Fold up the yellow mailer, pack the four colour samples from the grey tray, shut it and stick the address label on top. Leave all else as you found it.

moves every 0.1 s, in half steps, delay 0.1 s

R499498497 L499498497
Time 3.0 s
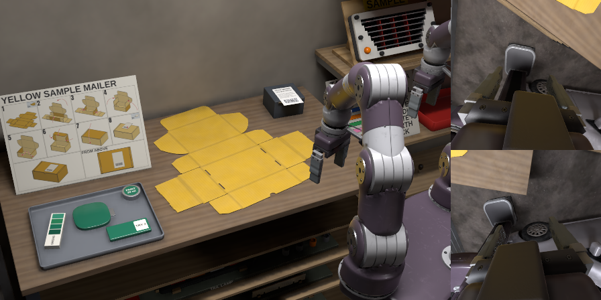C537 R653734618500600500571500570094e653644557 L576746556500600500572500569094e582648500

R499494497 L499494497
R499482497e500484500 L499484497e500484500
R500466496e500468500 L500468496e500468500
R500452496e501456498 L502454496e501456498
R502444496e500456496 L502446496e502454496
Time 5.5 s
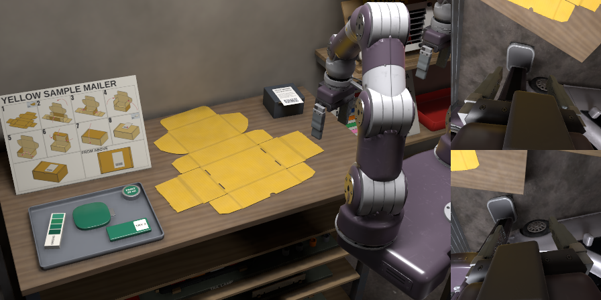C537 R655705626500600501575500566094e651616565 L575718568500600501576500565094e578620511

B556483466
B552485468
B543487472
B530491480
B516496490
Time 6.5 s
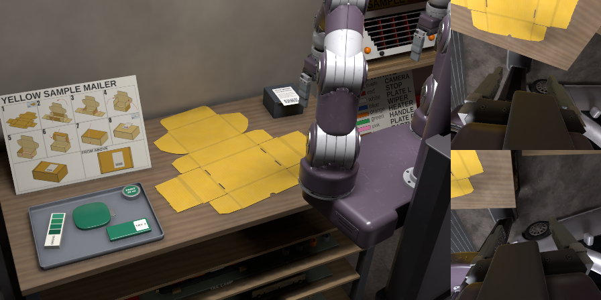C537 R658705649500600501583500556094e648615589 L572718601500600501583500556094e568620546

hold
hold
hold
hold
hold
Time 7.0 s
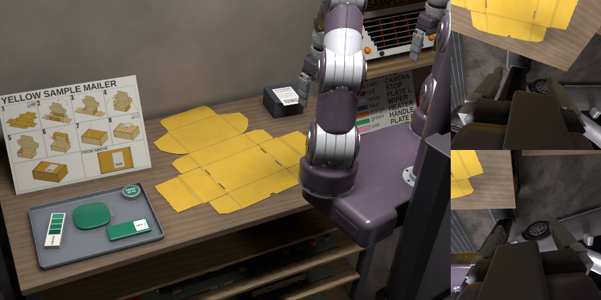C537 R658706650500600500583500556094e648615590 L572718602500600500583500556094e568620546

E504503
E523518
E551540
E574558
E578561
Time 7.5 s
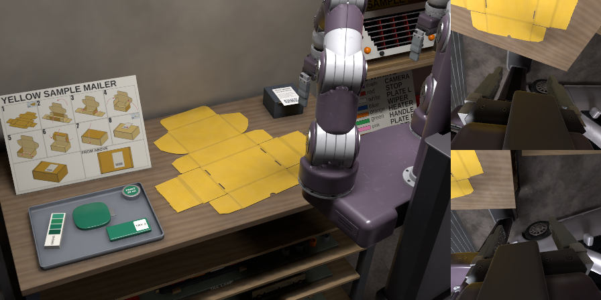C537 R658706650500600500583500556094e648616590 L572718603500600500583500556094e568620546

E558546
hold
hold
hold
hold
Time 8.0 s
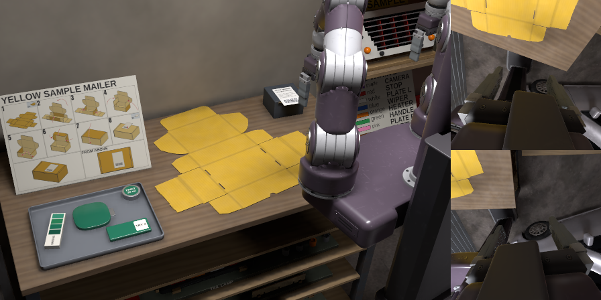C537 R658706650500600500583500556094e648616590 L572718603500600500583500556094e568620546

hold
hold
R487508498500494500497 L489508502500506500496
R470520499500486500487 L474520509500516500485
R443542502500472500500 L452540521500530500500
R418560502500460500488 L433556531500544500487
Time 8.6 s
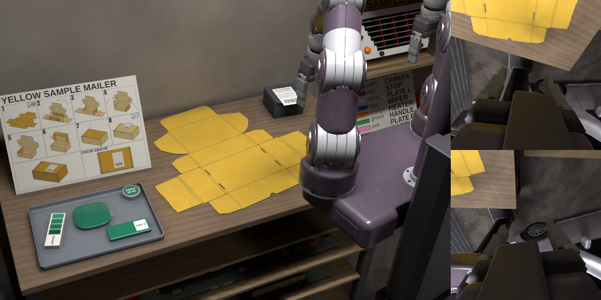C537 R654709650500600500579500562081e647616591 L569721604500600500587500549079e567621548

R400574504500452500500 L420570540500554500500
R393580507502448501489 L410576543503560499486
R392582506502446501500 L406580545503562499500
R392582506501446503488 L407580543502562501487
R391582503501446503500 L407580543502562501500
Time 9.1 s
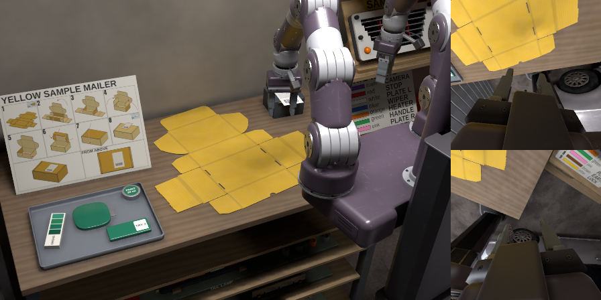C537 R628729653501600500544500590046e637622602 L547740616501600499600499500039e556633564

R390582505501446503488 L406580545503562502486
R390582505502446501500 L406580545503562502500
R390584505502446501489 L406580545503562502486
R392584506501446503500 L406580545503562502500
R392582506501446503488 L409580544503560502489
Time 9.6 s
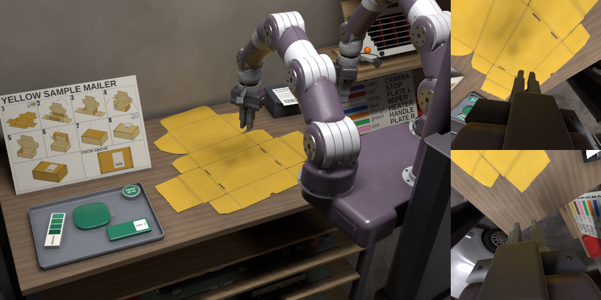C537 R600752655502600499497501600023e619638615 L523762628501600499585499447011e541656577

R392582506502446504500 L420582540503554502500
R395582505502448504489 L431584533503546502500
R402584506501452503500 L454586522503530502500
R415586505501456503500 L476586510502516501500
R443590502502470504500 L492566504
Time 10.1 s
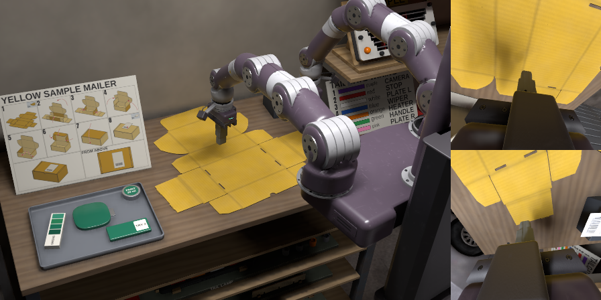C537 R572774658501600499453502588000e600661621 L505784636501600499558499419000e531688582

R470588501503484502500 L502544501503502502500
R491570499 L503520499
R498548499
R500524500501500503500 L502498497
L502498497500500500500
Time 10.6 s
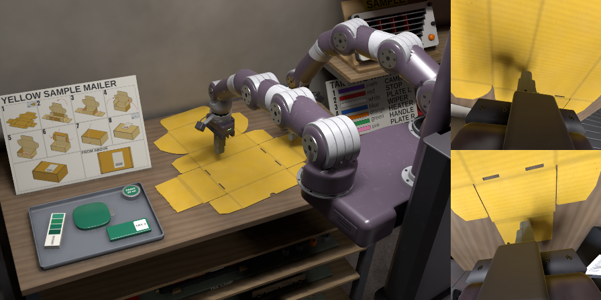C537 R566792658501600500443501582000e594680623 L505792637500600500557500418000e531701582

hold
hold
L502496497
hold
hold
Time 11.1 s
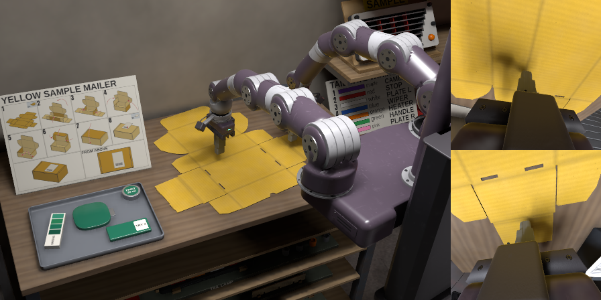C537 R566793658500600500443500582000e594681623 L505792637500600500557500418000e531701582

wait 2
R502496497 L503496495
hold
L502496494
R502498497
hold
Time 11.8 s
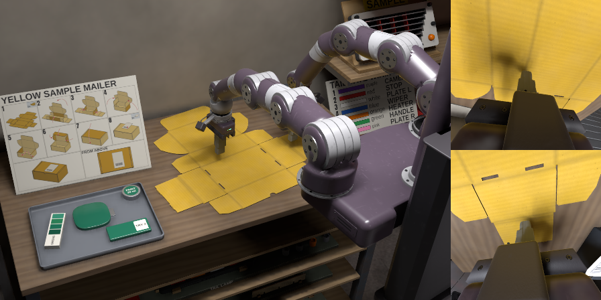C537 R567792658500600500443500582000e594681623 L505792637500600500557500418000e531700582

hold
L502508497
L502520494
L502528494
L501528491
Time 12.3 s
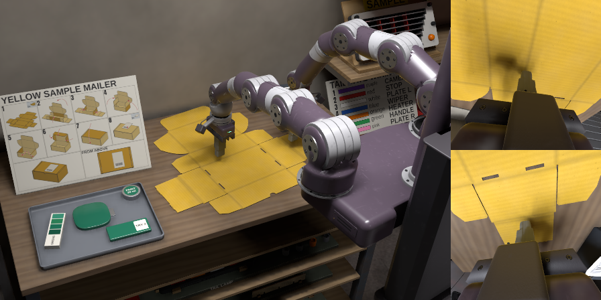C537 R567792658500600500443500582000e594681623 L505795636500600500557500418000e531703581

hold
L502504494
hold
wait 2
L502502497
L502506497
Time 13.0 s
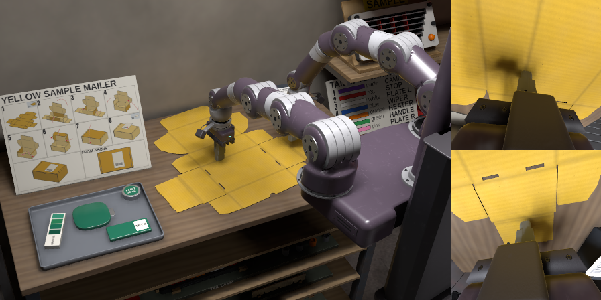C537 R567792658500600500443500582000e594681623 L505798636500600500557500418000e531707581

hold
L502500497
hold
hold
L506502487
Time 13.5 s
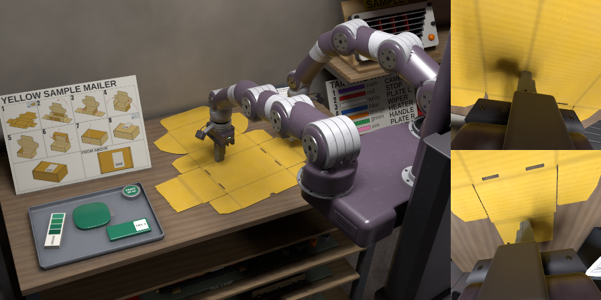C537 R567792658500600500443500582000e594681623 L505800636500600500557500418000e531709580

L512504479
L519504469
L524504465
L526504462e500454507
L525504464
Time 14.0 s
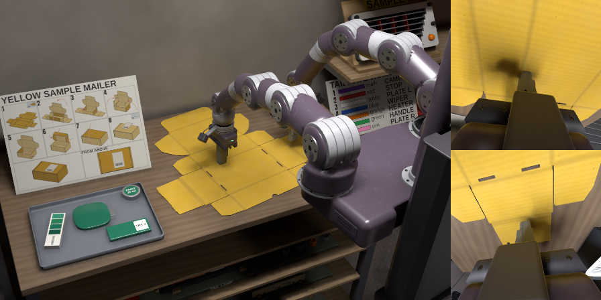C537 R567792658500600500443500582000e594681623 L507800632499600501557501418000e531699581

L523504463
L523504463
L525504464
L524504465
L524504465
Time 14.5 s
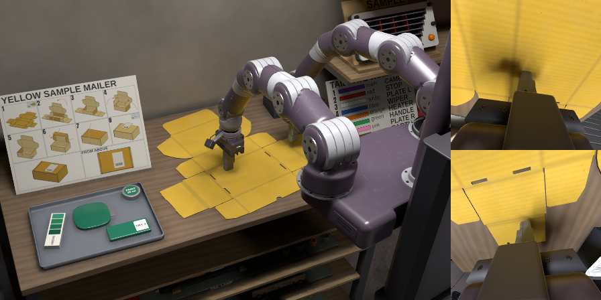C537 R567792658500600500443500582000e594681623 L513800624499600501557501418000e532689582

L522504464
L522504464
L522504464
L523504467
L521504469
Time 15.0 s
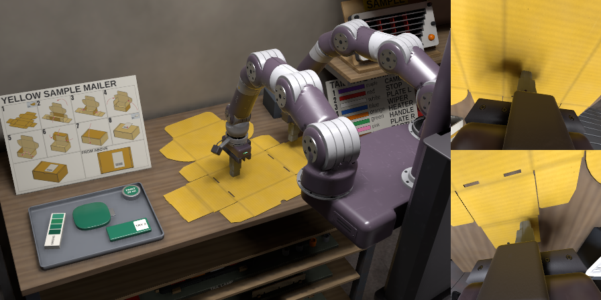C537 R567792658500600500443500582000e594681623 L518800616499600501557501418000e533682581

L511504483
L503504495
hold
hold
hold
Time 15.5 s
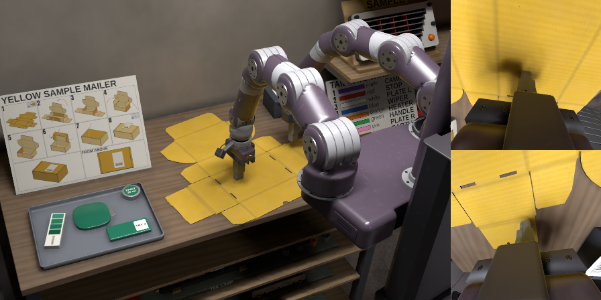C537 R567792658500600500443500582000e594681623 L520800613500600500557500418000e534682581

L492500512
L481496524
L467486545501498498500
L455474562503496499500
L450474570502494501500
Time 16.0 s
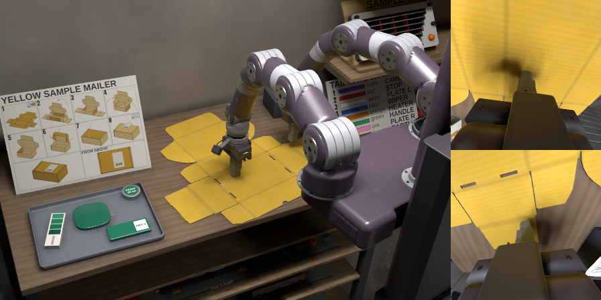C537 R567792658500600500443500582000e594681623 L516799618500600500557500418000e532684581

L453484565
L469504542
L486522517
L498522503502498501500
L501514498
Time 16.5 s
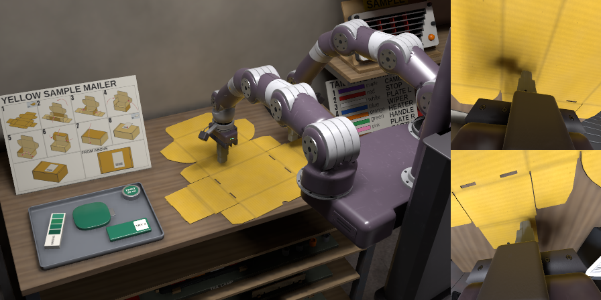C537 R567792658500600500443500582000e594681623 L507798632500600500559500419000e530697582

L502508497
L502508497
L508508488
L515508481
L522508471
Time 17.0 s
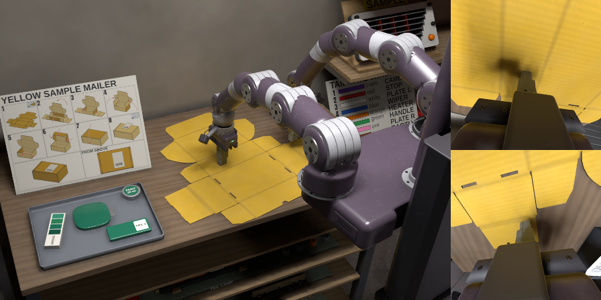C537 R567792658500600500443500582000e594681623 L507800631500600501560501420000e530699582

L526508465
L528508459
L528508459
L526508462
L524508465
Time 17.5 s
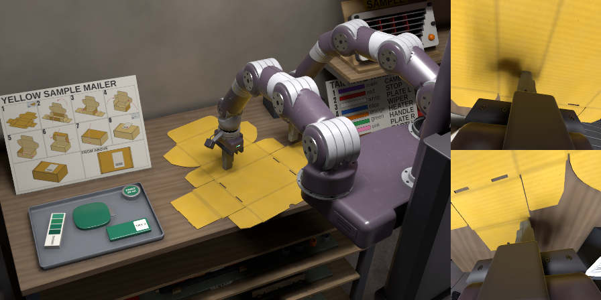C537 R567792658500600500443500582000e594681623 L512800625499600502560502420000e532690582

L516508477
L505510489
hold
hold
L502508494
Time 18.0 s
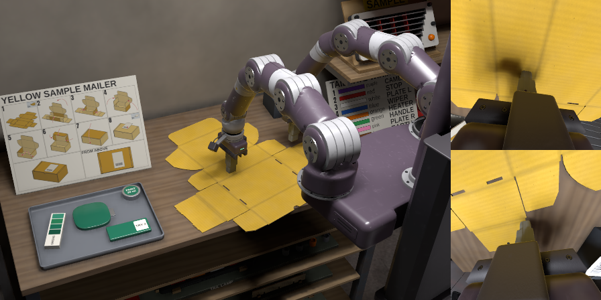C537 R567792658500600500443500582000e594681623 L514800622500600501560501420000e532688582

hold
hold
hold
R495512494500494500500 L502494494
R491526492500488500500 L503480492
R491530492500488500500 L505470493500494500500
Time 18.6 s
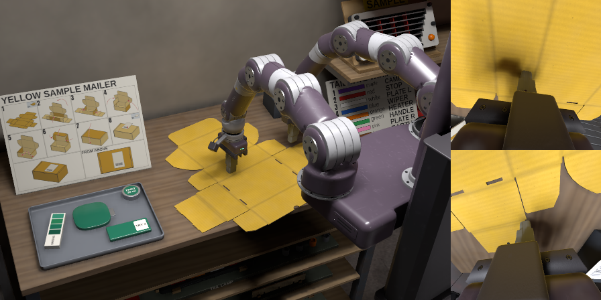C537 R566794657500600500441501581000e593682623 L514799622500600500560500420000e532688582

R493526493502490501500 L510468490500490500500
R497518493 L510478492
R501512496 L505490496
R500508500
R501510498
